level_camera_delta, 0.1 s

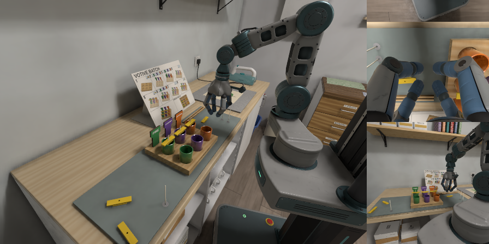R 176 390 756, -1 100 0, -98 -1 -21, 29, tips 0 -23 157, 25 0 157, 0 24 157, -24 0 157. Camera 520, 2 52 86, 100 -5 0

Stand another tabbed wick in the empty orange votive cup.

R527496547500500499497t500502500i498500500m500498500r502500500
